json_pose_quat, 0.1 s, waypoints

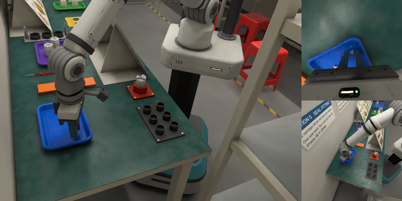R 636 -291 27, 0 0 -100, 97 24 0, 21. Camera 1114 -19 579, -77 -10 -62, -20 97 10
{"arm": {"position": [0.636, -0.291, 0.027], "rotation": [0.002, 0.617, 0.787, -0.001], "gripper": 0.021}}

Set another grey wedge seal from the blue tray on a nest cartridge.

{"arm": {"position": [0.636, -0.291, 0.020], "rotation": [0.003, 0.617, 0.787, -0.001]}}
